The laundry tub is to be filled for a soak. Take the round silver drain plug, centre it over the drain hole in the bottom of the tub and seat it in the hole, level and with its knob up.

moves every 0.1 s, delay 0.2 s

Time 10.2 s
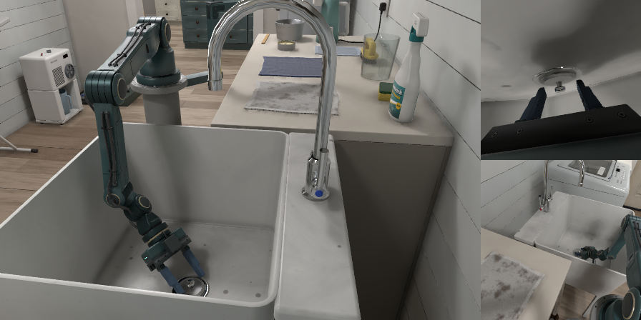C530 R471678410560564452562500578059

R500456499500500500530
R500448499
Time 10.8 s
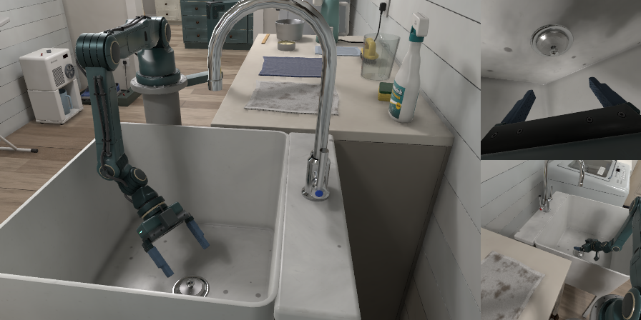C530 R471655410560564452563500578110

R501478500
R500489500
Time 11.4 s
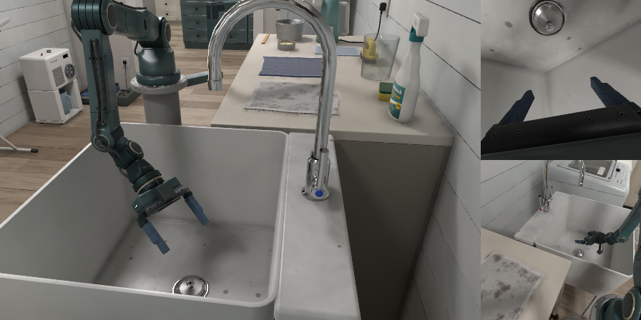C530 R471640410560564452562500578110

hold
hold
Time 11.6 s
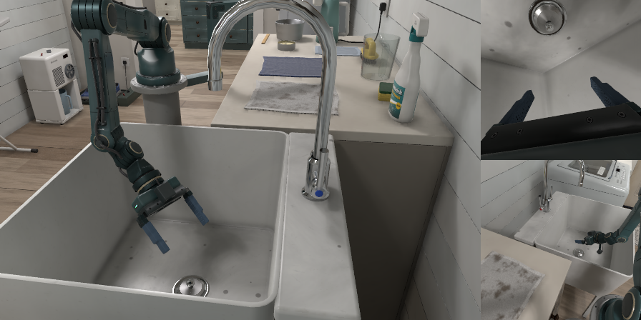C530 R471640410560564452562500578110

hold
hold
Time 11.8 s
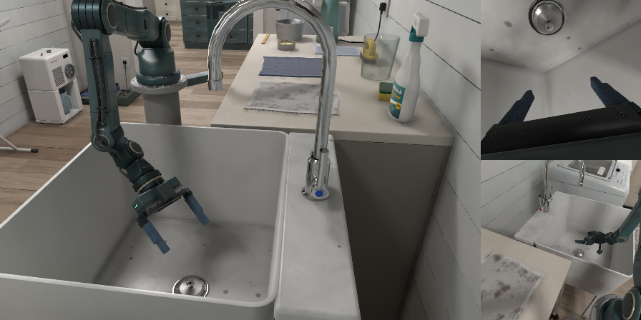C530 R471640410560564452562500578110

hold
hold
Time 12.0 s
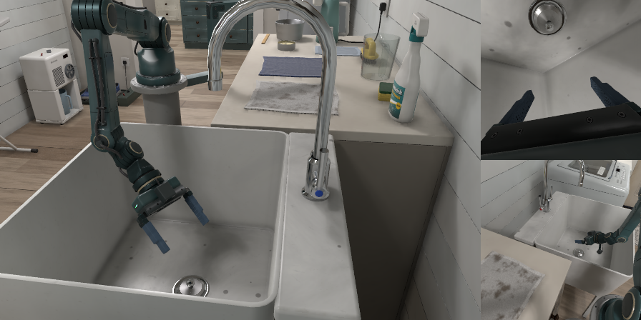C530 R471640410560564452562500578110

done
